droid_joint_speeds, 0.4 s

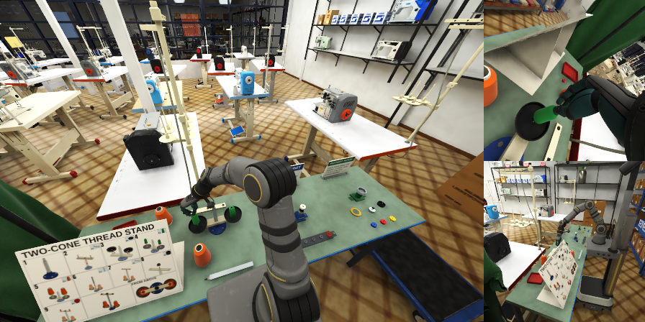R joints 7 28 22 106 40 39 -97, 457 191 159, 0 0 -100, 20 98 0, 2, tips 13 33 104, 18 47 105, 3 47 105. Torso joints 573. Base. Camera 19 129 775, 71 -27 -64, -36 -93 0

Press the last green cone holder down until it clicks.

[0.01, 0.12, 0.02, 0.00, 0.03, -0.10, -0.08, 0.96, 0.001, -0.003, -0.001, 0.000, 0.000, 0.000, 0.000, 0.000, 0.000, 0.000, 0.000, 0.000, 0.000]
